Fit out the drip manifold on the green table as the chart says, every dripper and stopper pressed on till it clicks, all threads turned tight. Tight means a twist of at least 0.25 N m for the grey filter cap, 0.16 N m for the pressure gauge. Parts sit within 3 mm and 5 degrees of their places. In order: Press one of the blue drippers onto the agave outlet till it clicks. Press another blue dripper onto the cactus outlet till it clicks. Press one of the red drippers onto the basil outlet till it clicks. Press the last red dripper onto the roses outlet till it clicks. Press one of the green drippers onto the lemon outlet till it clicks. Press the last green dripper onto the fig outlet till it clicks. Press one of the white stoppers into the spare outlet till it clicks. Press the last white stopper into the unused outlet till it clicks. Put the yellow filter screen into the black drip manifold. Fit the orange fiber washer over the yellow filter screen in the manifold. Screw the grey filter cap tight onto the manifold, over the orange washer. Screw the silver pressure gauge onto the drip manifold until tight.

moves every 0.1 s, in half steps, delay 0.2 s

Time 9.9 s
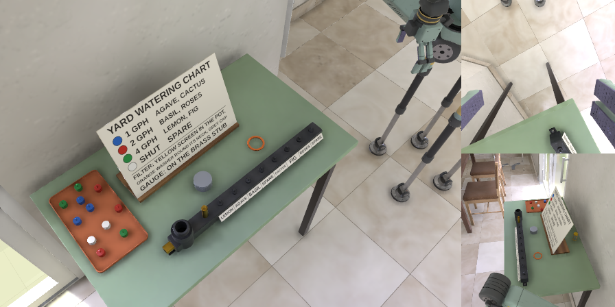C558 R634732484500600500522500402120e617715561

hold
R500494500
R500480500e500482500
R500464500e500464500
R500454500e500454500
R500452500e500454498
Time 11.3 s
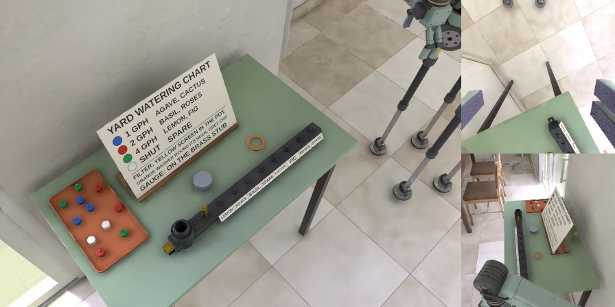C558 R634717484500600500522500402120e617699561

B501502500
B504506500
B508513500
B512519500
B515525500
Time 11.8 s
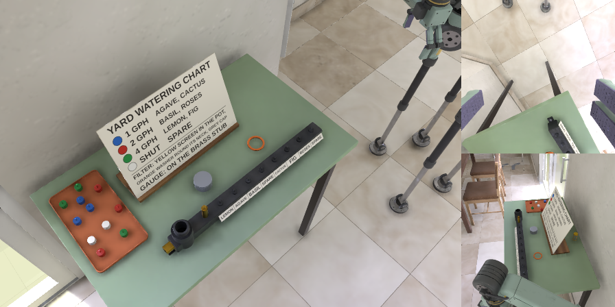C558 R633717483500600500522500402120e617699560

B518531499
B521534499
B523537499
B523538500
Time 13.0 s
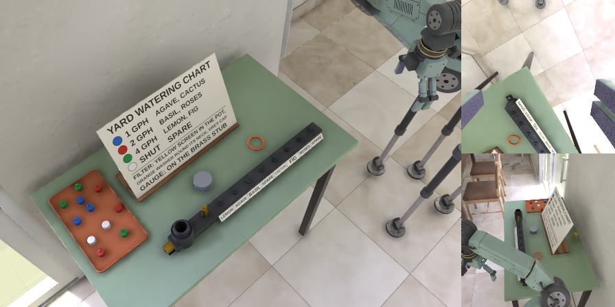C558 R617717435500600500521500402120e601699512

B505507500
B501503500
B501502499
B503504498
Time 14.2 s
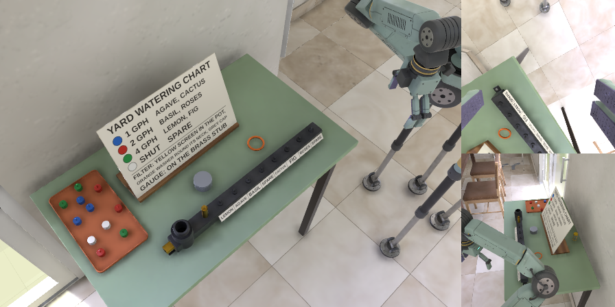C558 R609717422500600500519500402120e595699500

B517524488
B519527487
B520529486
B521531485
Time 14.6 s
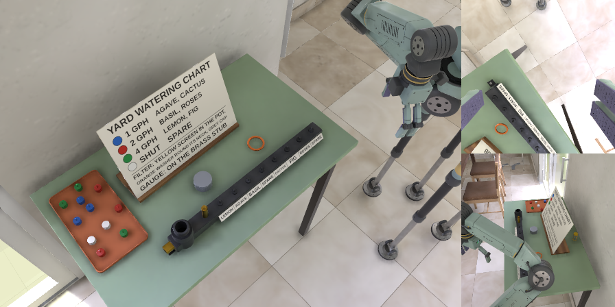C558 R603717415500600500515500401120e591699493

B522532484
B523533483
B524535483
B526537482
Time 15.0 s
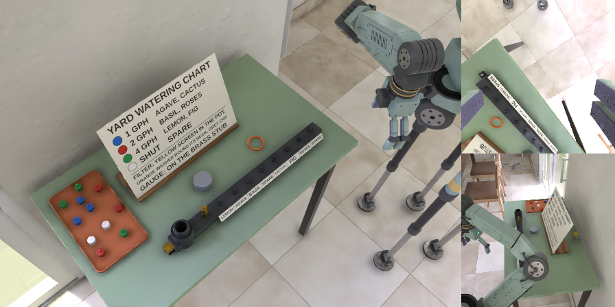C558 R593717406500600500511500401120e585699484

B527538482
B527538481
B527539481
B529541480
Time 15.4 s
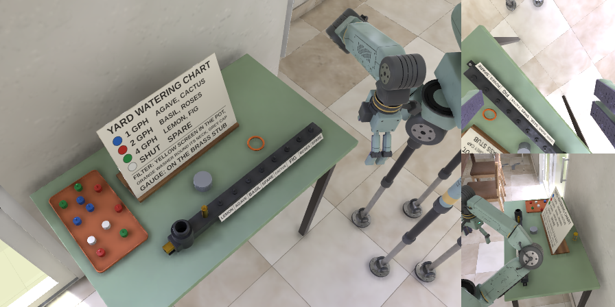C558 R581717395500600500505500400120e577699474

B530543479
B529543479
B530543479
B531543479
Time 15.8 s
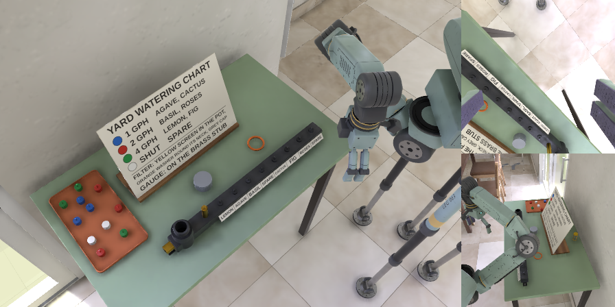C558 R567717383500600500499500400120e568699463

B531544478
B531545478
B531545478
B531544479
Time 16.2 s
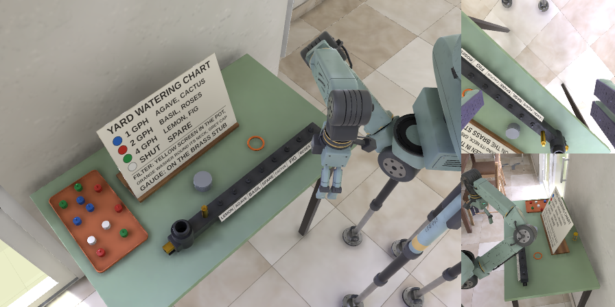C558 R551717373500600500493500400120e557699451

B532545478
B531544478
B530543479
B530543479
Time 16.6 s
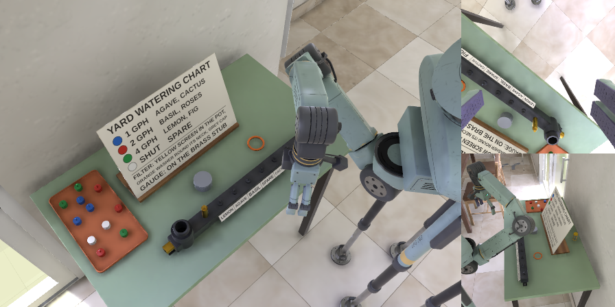C558 R534717362500600500486500401120e546699440

B530543479
B530542479
B529541479
B528541480
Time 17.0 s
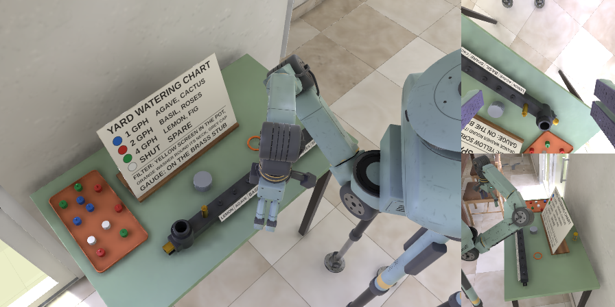C558 R517717353500600500479500402120e534699431

B527540481
B526538482
B526536482
B524534483
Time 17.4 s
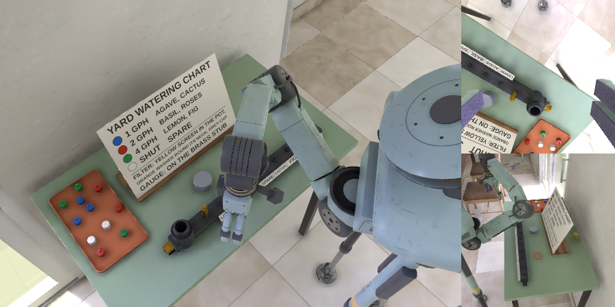C558 R500717346500600500473500404120e522699422

B524534483
B522533484
B521531485
B520528486
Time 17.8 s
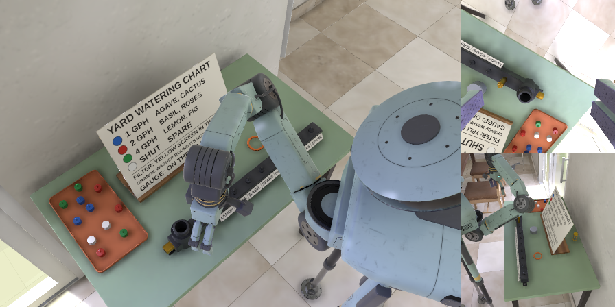C558 R485717341500600500468500405120e511699416

B518526487
B517524488
B516523489
B514521490
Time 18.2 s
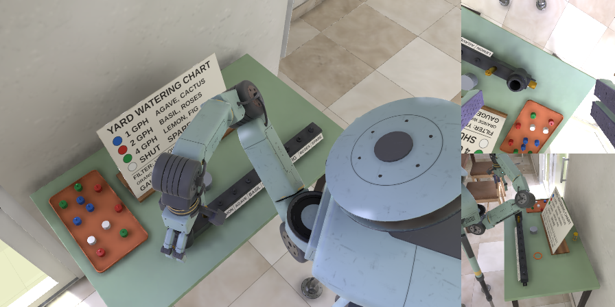C558 R473717337500600500464500407120e502699411

B512518492
B511516492
B510514493
B508512494
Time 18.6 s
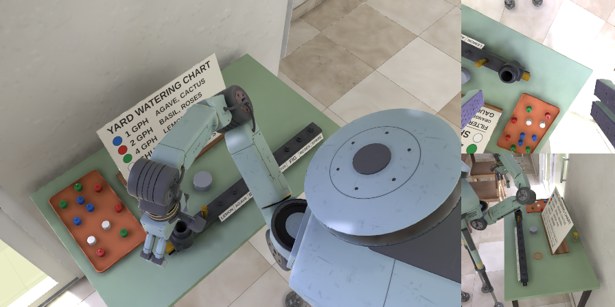C558 R464717335500600500461500408120e496699407

B506510496
B505507497
B503505498
hold
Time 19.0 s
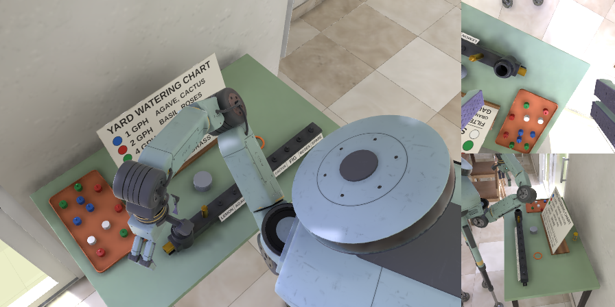C558 R459717333500600500459500409120e492699405

hold
hold
hold
hold
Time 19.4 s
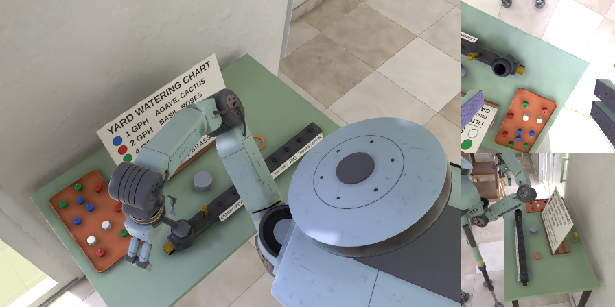C558 R458717333500600500459500409120e491699405

R498502502500500500460
R487508508500502500460
R471518516500504500460
R452530525500514500460
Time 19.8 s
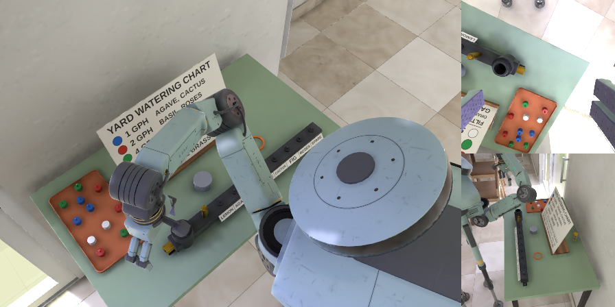C558 R457717333500600500459500409117e491700405

R438538533500528500460
R429544537500544500460
R425546541500558502460
R422546542500568502460e512494502
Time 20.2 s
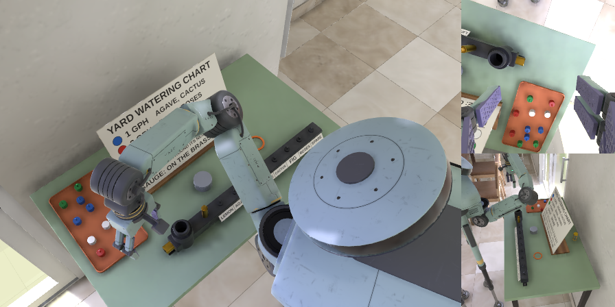C558 R446724339501600500445500416084e490703406

R422548542500572502462e507490497
R422548542502572502500
R420548542502572502500
R418548542500572502500
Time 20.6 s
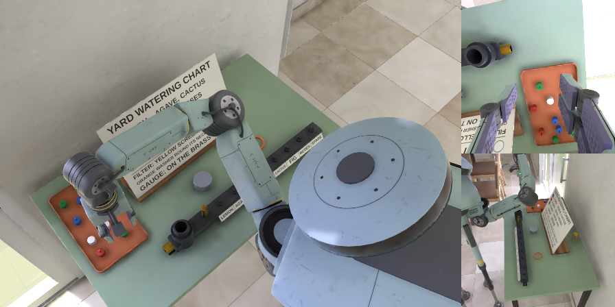C558 R429735348501600500411501454047e491703407

R420548542500572502500e466526497
R420548542502574502500e460534496
R420550542502574502500
R421550540502572502500
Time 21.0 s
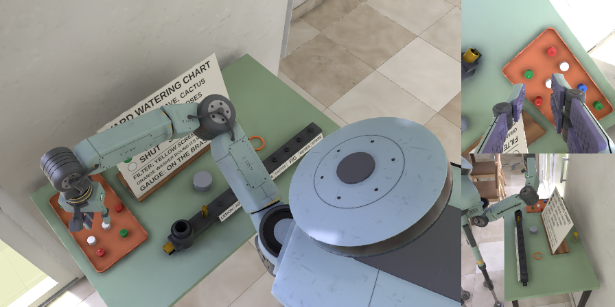C558 R412745357501600500400501507032e486705405

R423550540500572502500
R425556539500564502500
R432562534502552502500
R445566528502536502500
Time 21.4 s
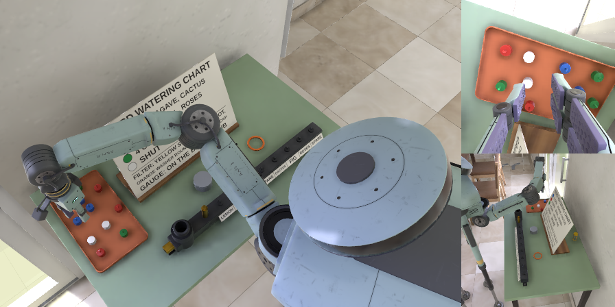C558 R395757366501600499418501557032e477710402

R463562518502520502500
R478550511
R491534505500502502500
R498518502
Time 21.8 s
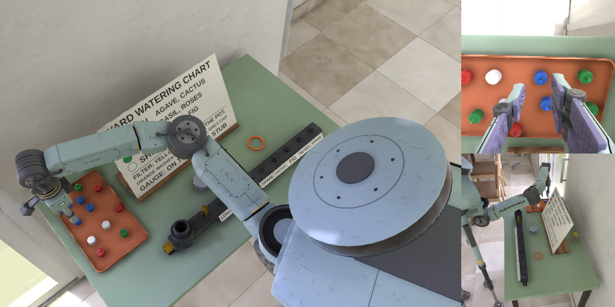C558 R384771372501600500434501575032e470717399

hold
hold
hold
R504512501
R506526503
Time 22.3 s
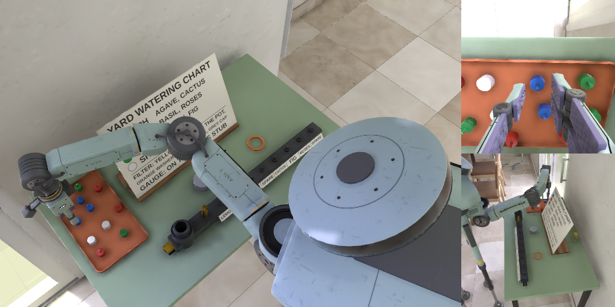C558 R383774372500600500434500575032e469719399

R505536505
R504538503
R500532500
R500524500
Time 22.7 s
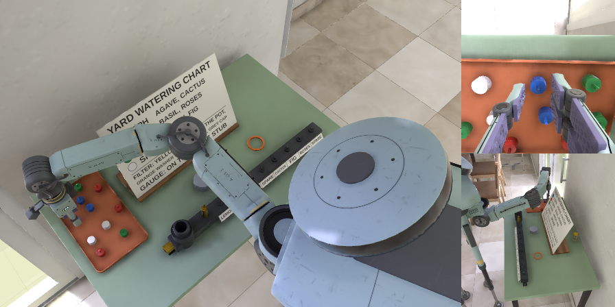C558 R384779373500600500434500575032e470721401

hold
hold
hold
R500500500
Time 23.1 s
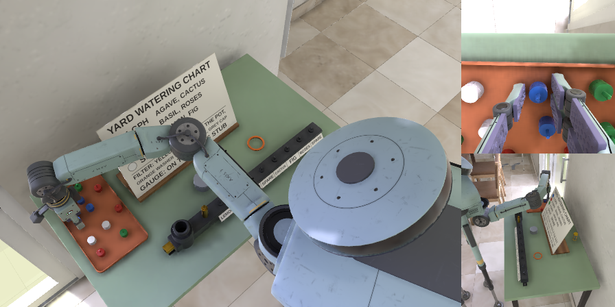C558 R384784373500600500434500575032e470724402

R500500500500500500468
hold
hold
hold
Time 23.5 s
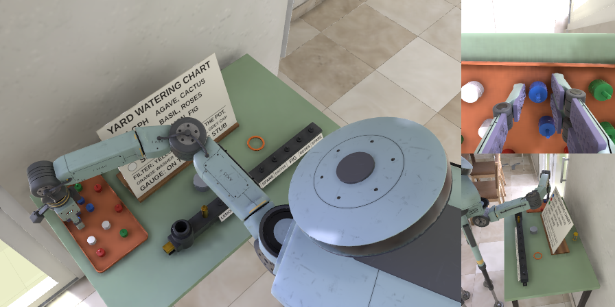C558 R384784373500600500434500575030e470723402

hold
hold
hold
hold
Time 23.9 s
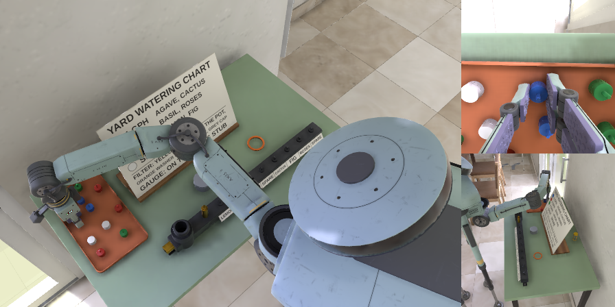C558 R384784373500600500434500575020e470723402

R500498500
R500482500
R504464501
R526452504
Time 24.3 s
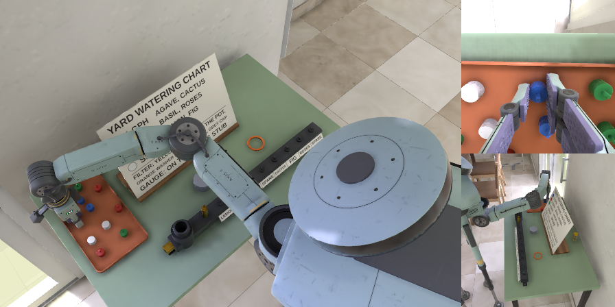C558 R384784373500600500434500575020e470723402

R549448508
R575462514
R595482515
R599492516
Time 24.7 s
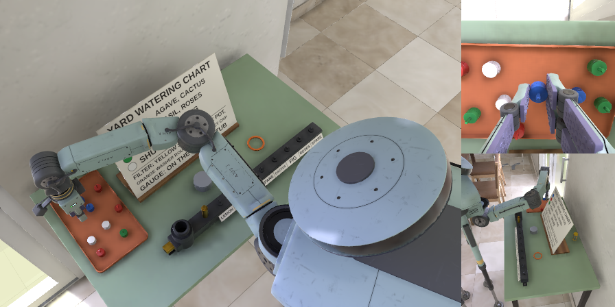C558 R392773374500600500434500575020e475718404

R599492516e582510547
R602492518e586518546
R600492518e589508537
R601492516
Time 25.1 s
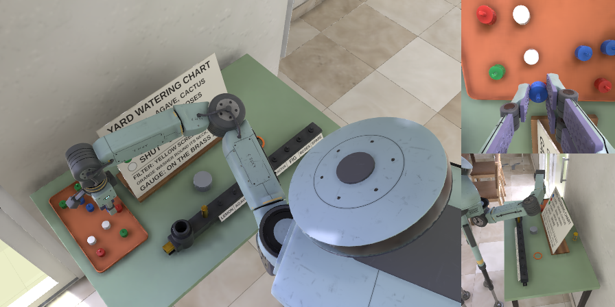C558 R414771378499600500434499575020e493715415

R603492516
R600490518
R600492518
R601492516
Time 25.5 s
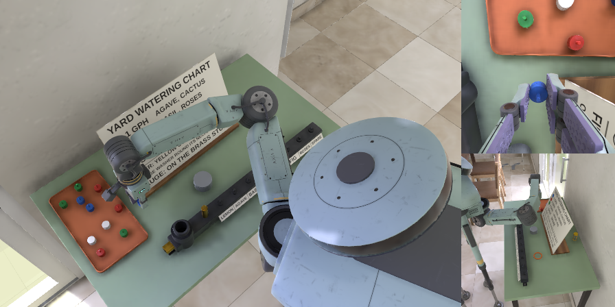C558 R436769382499600500434499575020e514716421

R603492516
R602490518e611504489
R598490518e611498479
R603492516e613512476
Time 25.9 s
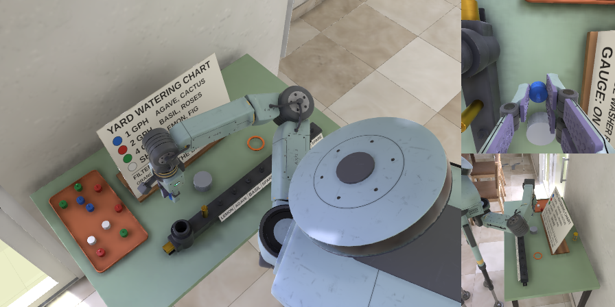C558 R458767385499600500434499575020e537717423

R603492516
R598494518e607530464
R598496518e610516447
R593502515e610500431
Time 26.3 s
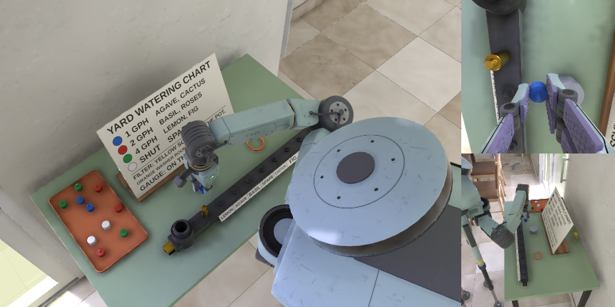C558 R481765389499600500434499575020e562720418

R577510512e591504436
R549516508e557514460
R523518506
R512514504
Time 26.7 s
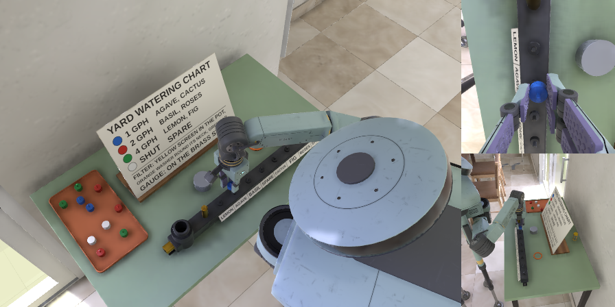C558 R499766392500600500434500575020e585723404

hold
R502502500
hold
hold
